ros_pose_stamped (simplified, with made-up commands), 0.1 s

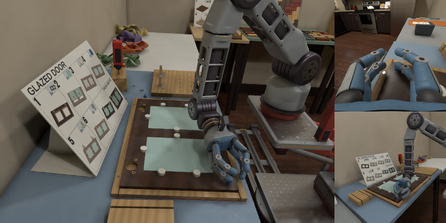R 583 398 877, -30 92 -23, 95 31 0, 20, tips 18 -18 147, 18 18 147, -18 18 147, -18 -18 147. Base. Camera 800 875 1356, -3 -85 -53, -100 0 5
pose: {position: {x: 0.5831, y: 0.3984, z: 0.8774}, orientation: {x: -0.461, y: -0.635, z: -0.364, w: 0.501}}
gripper: {position: 0.0200}
thumb: {thumb_x: 0.0184, thumb_y: -0.0183, thumb_z: 0.1468}
index: {index_x: 0.0184, index_y: 0.0177, index_z: 0.1469}
middle: {middle_x: -0.0184, middle_y: 0.0180, middle_z: 0.1466}
ring: {ring_x: -0.0184, ring_y: -0.0177, ring_z: 0.1467}
base: {forward: 0.0000, left: 0.0000, turn_left: 0.000}

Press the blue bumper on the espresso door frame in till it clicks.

pose: {position: {x: 0.5831, y: 0.3985, z: 0.8689}, orientation: {x: -0.463, y: -0.636, z: -0.363, w: 0.500}}
thumb: {thumb_x: 0.0184, thumb_y: -0.0184, thumb_z: 0.1468}
index: {index_x: 0.0184, index_y: 0.0176, index_z: 0.1469}
middle: {middle_x: -0.0184, middle_y: 0.0178, middle_z: 0.1468}
ring: {ring_x: -0.0184, ring_y: -0.0171, ring_z: 0.1465}
base: {forward: 0.0000, left: 0.0001, turn_left: 0.000}
